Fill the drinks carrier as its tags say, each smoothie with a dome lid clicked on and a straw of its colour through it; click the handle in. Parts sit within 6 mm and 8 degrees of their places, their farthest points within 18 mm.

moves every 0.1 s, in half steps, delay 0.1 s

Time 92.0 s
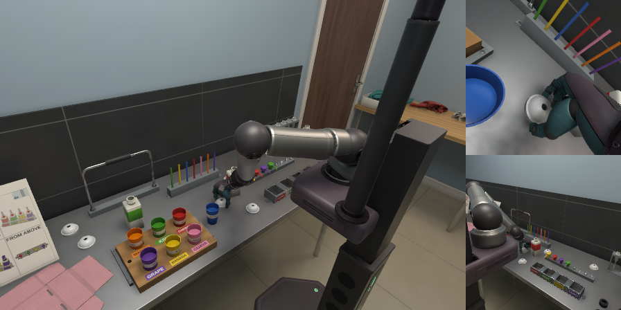C531 R497699483500600500429500571036t515510624i515578626m506544569r490540561l479540556e518579410

R478416476i501494499m500500498r500501498l500501498
R467418464
R455424453500502500500
R446432443500504500500
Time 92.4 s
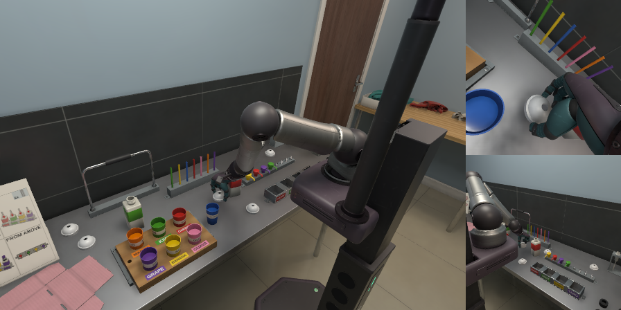C531 R493686480500600500429500571035t515510624i515577625m506544567r491541559l479541554e524563410

R434440434500506500500
R425444427500506500500
R416450415500506500500
R408454406500508500500
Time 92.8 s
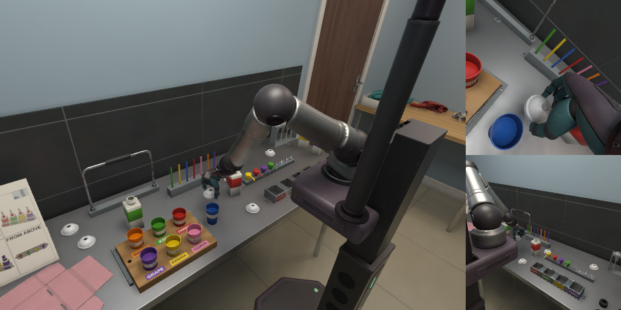C531 R482677469500600500432500573035t515510624i515577625m506544566r491541559l479541554e531553406

R403462403500508500500
R406470405500508500500e510500480
R418484417e501510486
R432496430
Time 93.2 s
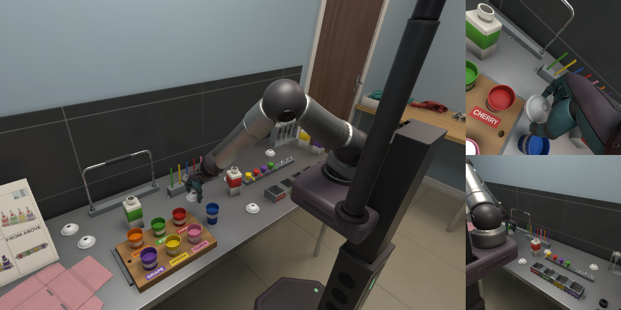C531 R466671454500600500435500576035t515510624i515577625m506544566r491541559l479541554e534552403

R451512452
R470520470
R487518485
R496510495
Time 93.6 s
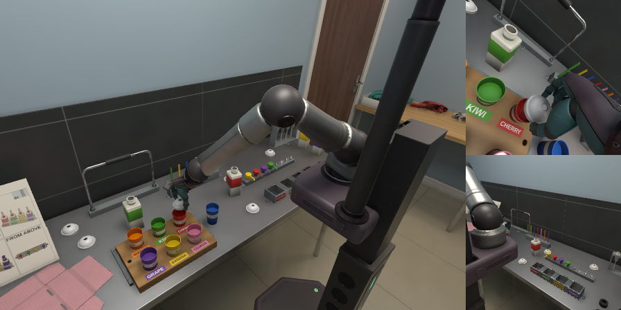C531 R458673446500600500435500576035t515510624i515577625m506544566r491541559l479541554e532556401

hold
hold
hold
R502510501
R500522503
